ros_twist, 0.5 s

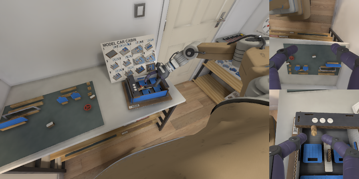R 417 -340 152, 25 71 -66, 95 -31 2, 26, tips 0 -22 146, 0 21 147. L 179 296 503, 0 1 -100, 4 100 1, 60, tips 0 39 146, 0 -38 146. Base. Head -31 52. Camera 79 -41 649, 53 -32 -78, -52 -85 0

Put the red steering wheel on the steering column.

right_twist: {linear: {x: -0.002, y: -0.005, z: 0.001}, angular: {x: 0.01, y: 0.00, z: 0.00}}
right_gripper: {position: 0.027}
right_thumb: {thumb_x: 0.000, thumb_y: 0.000, thumb_z: 0.000}
right_index: {index_x: 0.000, index_y: 0.000, index_z: 0.000}
left_twist: {linear: {x: -0.002, y: -0.007, z: 0.002}, angular: {x: 0.01, y: 0.00, z: 0.00}}
left_gripper: {position: 0.060}
left_thumb: {thumb_x: 0.000, thumb_y: 0.000, thumb_z: 0.000}
left_index: {index_x: 0.000, index_y: 0.000, index_z: 0.000}
cmd_vel: {linear: {x: 0.007, y: 0.022}, angular: {z: 0.043}}
head: {pan: 0.00, tilt: 0.00}
